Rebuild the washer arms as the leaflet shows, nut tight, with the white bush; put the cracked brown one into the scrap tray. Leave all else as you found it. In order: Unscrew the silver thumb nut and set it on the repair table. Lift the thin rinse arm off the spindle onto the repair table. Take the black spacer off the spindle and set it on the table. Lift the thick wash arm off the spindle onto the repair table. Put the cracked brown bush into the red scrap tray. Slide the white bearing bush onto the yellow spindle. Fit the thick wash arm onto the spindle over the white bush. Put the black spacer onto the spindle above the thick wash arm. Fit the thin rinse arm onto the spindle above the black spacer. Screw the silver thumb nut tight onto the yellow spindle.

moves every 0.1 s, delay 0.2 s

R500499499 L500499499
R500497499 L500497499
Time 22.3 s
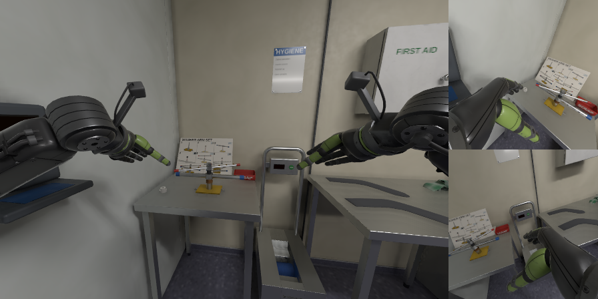C511 R555525345444563554565492576096t515488623i521606624m504606625r487607622l472604602e615549272 L450526355542563565577513438096t515512623i521394624m504394625r487393622l472396602e387538284 E507511

R500493499e500495500 L500493499e500495500
R500488498e500489500 L500488498e500489500
R500483498e501483499 L500483498e499483500
R500479498e501479500 L500479499e500479500
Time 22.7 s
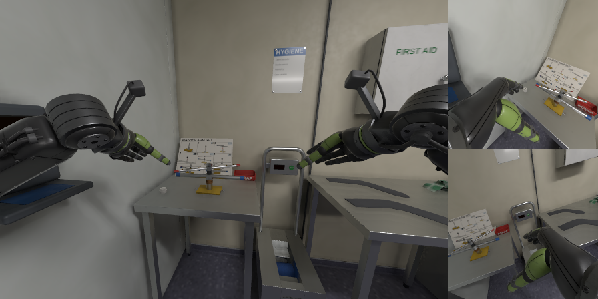C511 R555525345444563554565493576096t515488623i521606624m504606625r487607622l472604602e614549272 L450526355542563565577513438096t515512623i521394624m504394625r487393622l472396602e387539284 E507511

R500474499e499476500 L500474499e501476500
R500473499e498476501 L500473499e502477500
R500476499e499479501 L500476498e501479501
R500478498e500480500 L500478498e500480500
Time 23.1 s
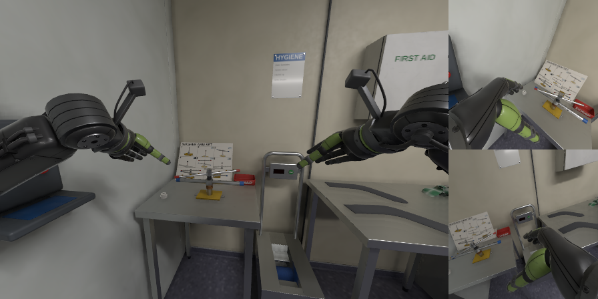C511 R555524345444563554565493576096t515488623i521606624m504606625r487607622l472604602e614549272 L450525355542563565577513438096t515512623i521394624m504394625r487393622l472396602e388539284 E507511

R500480499e500481500 L500480499e500481500
R500481499e500482500 L500481499e500482500
R500481499e500482500 L500481499e500482500
R500481498e500482500 L500480498e500482500
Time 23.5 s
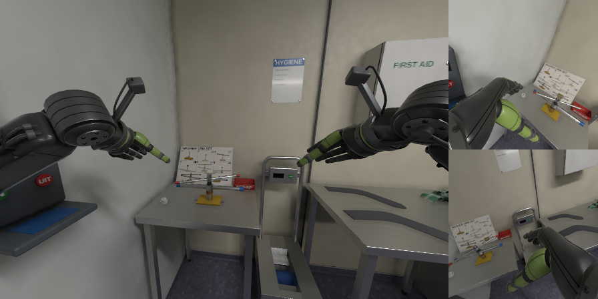C511 R555523345444563554565493576096t515488623i521606624m504606625r487607622l472604602e614548272 L449524355542563565577513438096t515512623i521394624m504394625r487393622l472396602e388539284 E507511

R501480498e500482500 L500480498e500482500
R501480498e500482500 L500480499e500481500
R500481499e500482500 L500481499e500481500
R500481499e500482500 L500481499e500482500
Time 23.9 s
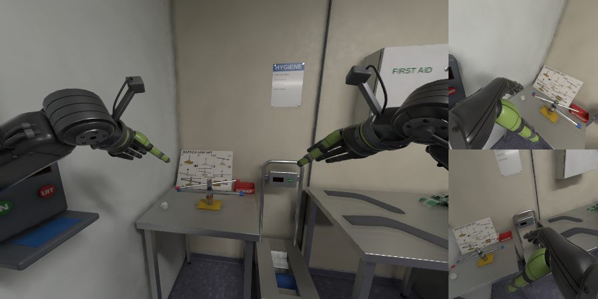C511 R555523345444563554565493576096t515488623i521606624m504606625r487607622l472604602e614548272 L449524355542563565577513438096t515512623i521394624m504394625r487393622l472396602e388538284 E507511

R500482499e500482500 L500482498e500483501
R500479498e500481500 L500479498e500481501
R500478498e500480500 L500478499e500479500
R500479499e500480500 L501479499e500479500
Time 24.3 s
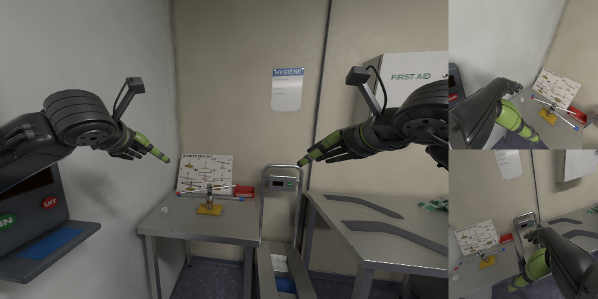C511 R555523345444563554565493576096t515488623i521606624m504606625r487607622l472604602e614549272 L449524355542563565577513438096t515512623i521394624m504394625r487393622l472396602e388539284 E507511

R500479499e500480500 L501479498e500480500
R500479499e500481500 L500479498e500481501
R500480498e500481500 L500480499e500481500
R500483498e501483500 L500483499e499483500
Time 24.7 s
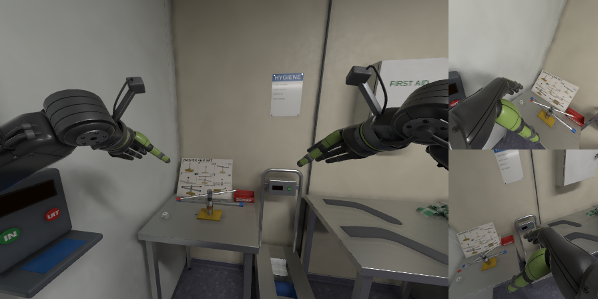C511 R555523345444563554565493576096t515488623i521606624m504606625r487607622l472604602e614548272 L450524355542563565577513438096t515512623i521394624m504394625r487393622l472396602e388538284 E507511

R500488498e502487499 L500488498e498486500
R500494499e502493499 L500494498e498492500
L500498499
hold
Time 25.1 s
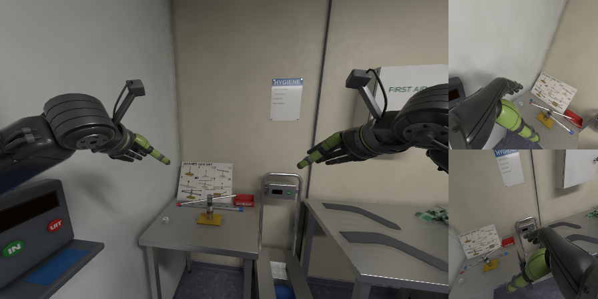C511 R555525345444563554565492576096t515488623i521606624m504606625r487607622l472604602e614549271 L450526354542563565577513438096t515512623i521394624m504394625r487393622l472396602e387539284 E507511

hold
R500497498
hold
hold
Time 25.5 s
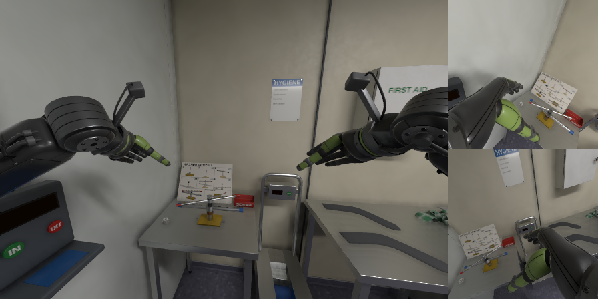C511 R555526345444563554565493576096t515488623i521606624m504606625r487607622l472604602e615549271 L450526355542563565577513438096t515512623i521394624m504394625r487393622l472396602e387539284 E507511

R499500498500499502500
R497503498499498505500
R496505497497498509500
R494506496496497512500e504505496
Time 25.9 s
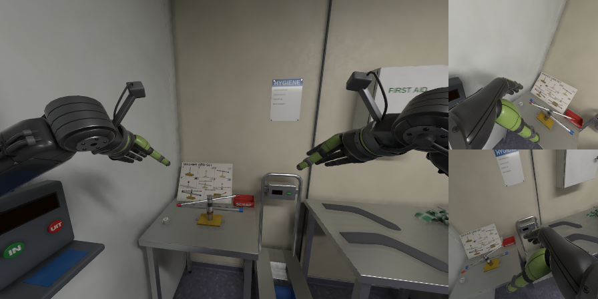C511 R555526345443562553564494576096t515488623i521606624m504606625r487607622l472604602e615549271 L450526355542563565577513438096t515512623i521394624m504394625r487393622l472396602e387539284 E507511

R492508495495496515500e506507494
R491508493493496518500e507509493
R491508491491495522500e508511492
R491508489490495526500e510514489
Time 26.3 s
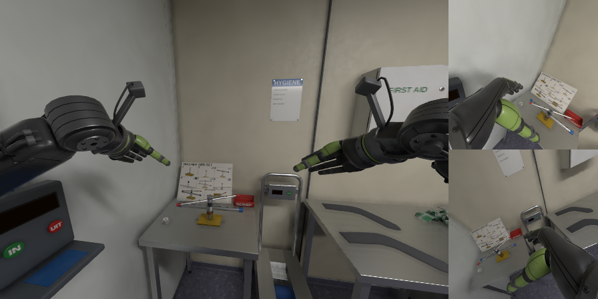C511 R551529343429553546560511579096t515488623i521606624m504606625r487607622l472604602e617552269 L450526355542563565577513438096t515512623i521394624m504394625r487393622l472396602e387539284 E507511

R490506487488496529500e510514488
R491504486485496532500e509514488
R493500485483497535500e510513485
R496497484481498538500e511515482
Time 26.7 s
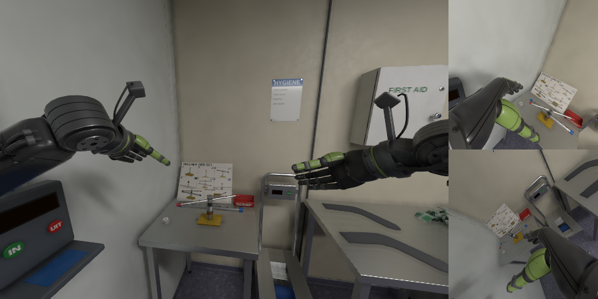C511 R546531338410527534543545578096t515488623i521606624m504606625r487607622l472604602e621557265 L450526355542563565577513438096t515512623i521394624m504394625r487393622l472396602e387538284 E507511

R500494484479498540500e511515480
R504490485476499542500e510514480
R510487487473500544500e510512477
R516486490470500546500e509510476
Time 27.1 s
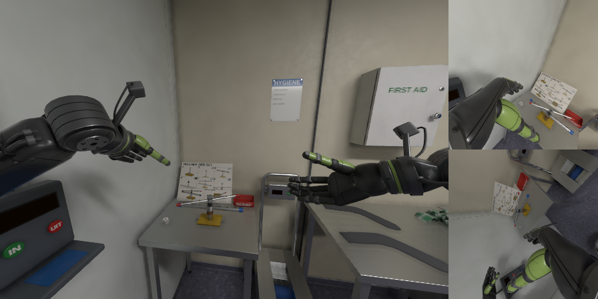C511 R545528332407481530503580559096t515488623i521606624m504606625r487607622l472604602e625564257 L450526355542563565577513438096t515512623i521394624m504394625r487393622l472396602e387539284 E507511

R522486494468501547500
R527487497466502549500
R532490501465502550500
R538493504464503550500
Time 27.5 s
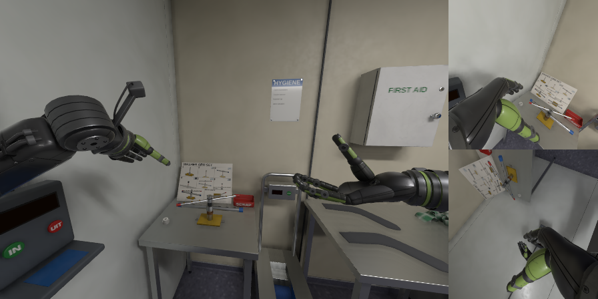C511 R553521329435442550445581521096t515488623i521606624m504606625r487607622l472604602e629568247 L450526355542563565577513438096t515512623i521394624m504394625r487393622l472396602e387538284 E507511

R541499507463503550500
R544506509463504551500
R545513510464505551500
R544520509465506551500
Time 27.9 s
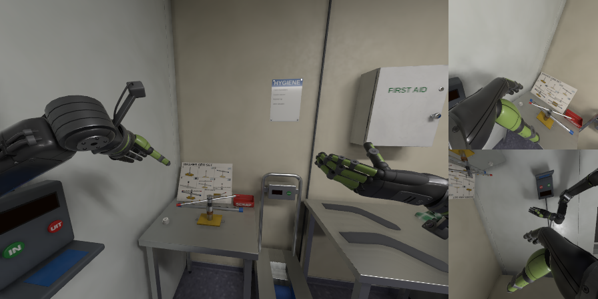C511 R572520333483449584403523494096t515488623i521606624m504606625r487607622l472604602e632569234 L450526355542563565577513438096t515512623i521394624m504394625r487393622l472396602e387538284 E507511

R543526507466508550500
R541532505466509549500
R537536501468510548500
R534540497470512546500
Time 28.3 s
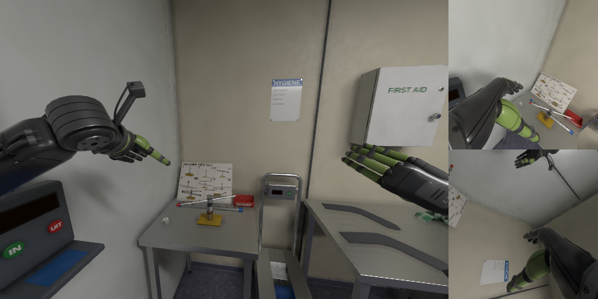C511 R592532338514499599414450512096t515488623i521606624m504606625r487607622l472604602e633566222 L450526355542563565577513438096t515512623i521394624m504394625r487393622l472396602e387539284 E507511

R529543493471514544500
R524543490473516541500e497484483
R520542486475517538500e496482486
R516540483477517535500e495480488
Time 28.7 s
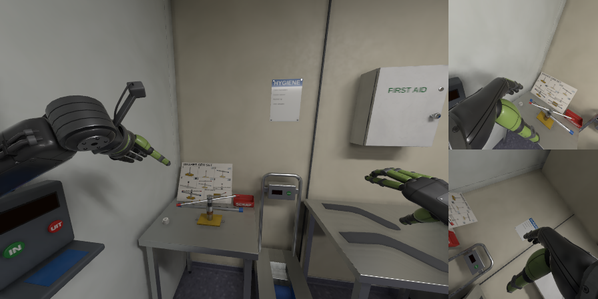C511 R606552337513552584468422553096t515488623i521606624m504606625r487607622l472604602e632560213 L450526355542563565577513438096t515512623i521394624m504394625r487393622l472396602e387539284 E507511

R512538481478517532500e495481491
R508535479479517528500e496484492
R505531478481517525500e496486494
R503527479483516521500e496486495
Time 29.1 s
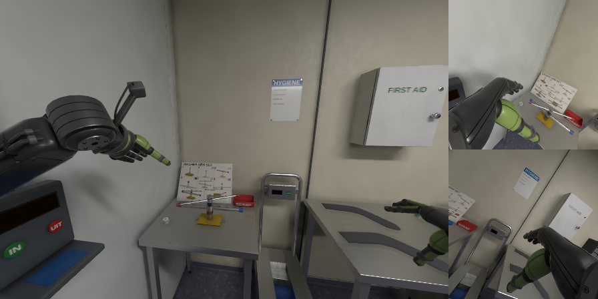C511 R612570329497580560521442579096t515488623i521606624m504606625r487607622l472604602e630552208 L450526355542563565577513438096t515512623i521394624m504394625r487393622l472396602e387539284 E507511

R501523480485514518500e496488496
R500519481488513515500e496489497
R500515484490511511500e497491498
R499511487491508509500e498493499
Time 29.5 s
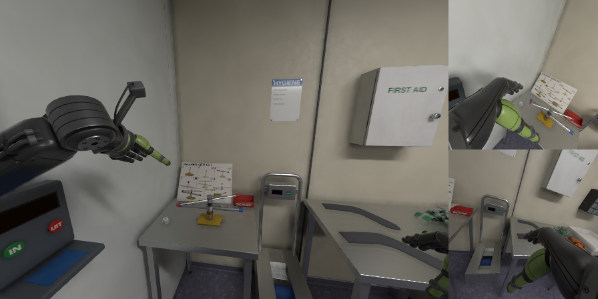C511 R613582320482589542553473580096t515488623i521606624m504606625r487607622l472604602e628546206 L450526355542563565577513438096t515512623i521394624m504394625r487393622l472396602e387538284 E507511

R499508490493506507500e499496500
R499504493496504504500e499497499
hold
hold
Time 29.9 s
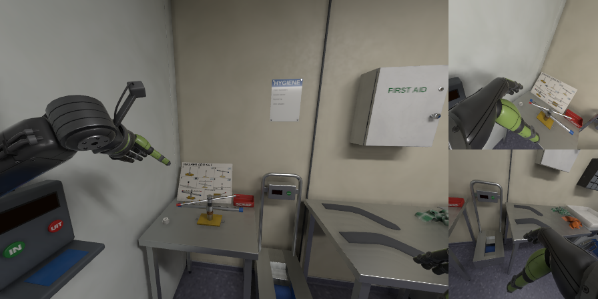C511 R613588315475591534565490575096t515488623i521606624m504606625r487607622l472604602e627543205 L450526355542563565577513438096t515512623i521394624m504394625r487393622l472396602e387539284 E507511

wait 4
R499498498
hold
hold
hold
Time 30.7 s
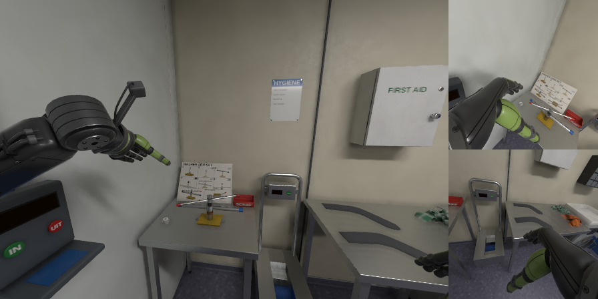C511 R613588314475591533565491575096t515488623i521606624m504606625r487607622l472604602e627542205 L450526355542563565577513438096t515512623i521394624m504394625r487393622l472396602e387538284 E507511

hold
Ri501500500r500489501l500498501
Ri502500500m501500500r500458494l502476507
Rm502500500r502436467l506446496
Ri502500500m502500500r503448447l507438468
Rr502475456l504461454
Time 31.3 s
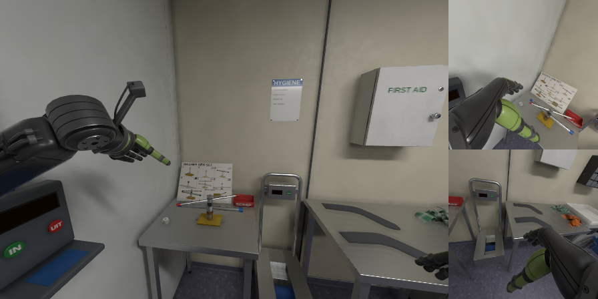C511 R613588314475591533565491575096t515488623i522605624m504606625r487591622l472598605e627542205 L450526355542563565577513438096t515512623i521394624m504394625r487393622l472396602e387538284 E507511

Rl502488462
hold
Rr500501495l501501494
Rr500500498l500500498 L501499499
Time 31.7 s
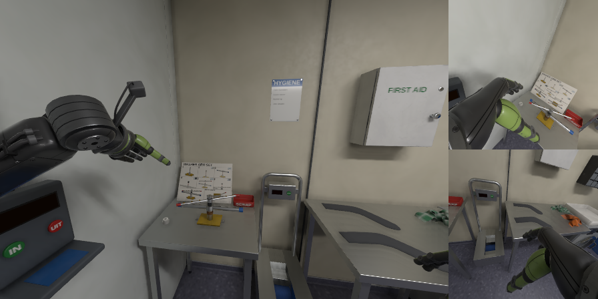C511 R613588314475591533565491575096t515488623i524605624m506606625r490539571l478539565e627542205 L450526355542563565577513438096t515512623i521394624m504394625r487393622l472396602e387538284 E507511

Rr500500498 L509499499500503502500
Rr500500498 L524499500501507506500e510491507
R499499499r500500498 L540499499502511511500e518485511
Rr500501499 L555500497502515515500e525481514
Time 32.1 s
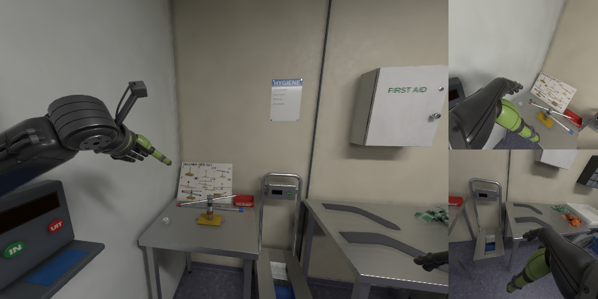C511 R613588314475591533565491575096t515488623i524605624m506606625r490539568l479539560e627542205 L451526355542564565576514437096t515512623i521394624m504394625r487393622l472396602e388538285 E507511

Rr500501499 L566503494502518518500e532478516
L574506490503520520500e538475516
L577510485504522522500e543474514
L576515481505522524500e546475511
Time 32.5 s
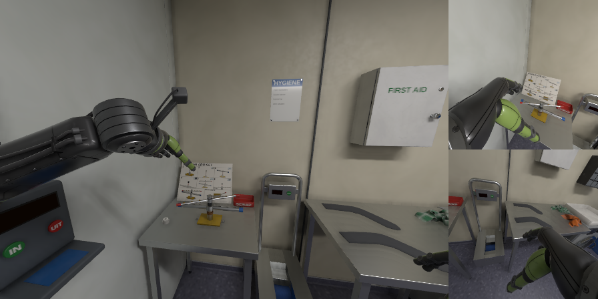C511 R613588314475591533565491575096t515488623i524605624m506606625r490540566l478539560e627542205 L473527354540571558557530423096t515512623i521394624m504394625r487393622l472396602e398530291 E507511

L572519477505521524500e547476507
L565521476505520523500e546479503
L554522477505517521500e542482500
L543521479505515518500e537486499
